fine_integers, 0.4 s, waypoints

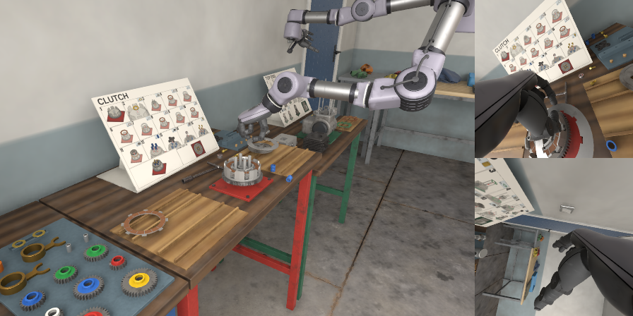R 643 -365 338, -59 -67 -45, 68 -71 16, 96, tips 15 -12 123, 26 105 124, 5 106 125, -16 106 122, -40 102 103. L 500 523 121, 5 0 -100, -96 -27 -5, 3, tips 14 -32 109, 22 -56 110, 5 -45 63, -12 -42 56, -28 -40 51. Base. Camera 16 1377 492, 48 -78 -40, -85 -53 2
64286,-36478,33841,21784,7519,-12367,9600,1503,-1207,12306,2592,10544,12443,500,10635,12532,-1610,10620,12174,-3972,10203,10318,49966,52296,12133,-24760,18871,-673,341,1442,-3173,10875,2164,-5570,10973,500,-4458,6318,-1173,-4237,5601,-2763,-3966,5138,0,0,0

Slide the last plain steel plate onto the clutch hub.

64261,-36473,33833,21784,7517,-12374,9600,1499,-1201,12307,2592,10539,12445,500,10631,12533,-1610,10615,12175,-3972,10200,10320,51929,60760,12520,-27174,14658,-686,0,1640,-4212,10403,2081,-4653,10426,500,-4463,6315,-1162,-4241,5593,-2742,-3974,5131,0,22,-1
